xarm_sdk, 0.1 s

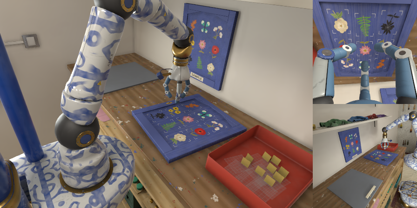R 491 83 164, 0 1 -100, 59 81 1, 43, tips 0 -28 147, 26 15 147, -26 15 146. Base. Camera -29 -462 593, 51 68 -53, 81 -59 3
arm.set_servo_cartesian([491.0, 83.4, 164.0, 179.5, -0.4, 143.7])
arm.set_gripper_position(257)
arm.move_thumb(0.0, -28.3, 146.8)
arm.move_index(26.0, 15.0, 146.5)
arm.move_middle(-26.1, 15.1, 146.4)
base.move(0.0, 0.0, 0.0)

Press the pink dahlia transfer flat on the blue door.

arm.set_servo_cartesian([514.1, 81.5, 140.0, 179.3, -0.1, 143.7])
arm.set_gripper_position(132)
arm.move_thumb(0.0, -16.3, 146.8)
arm.move_index(16.0, 9.0, 146.5)
arm.move_middle(-16.1, 9.1, 146.4)
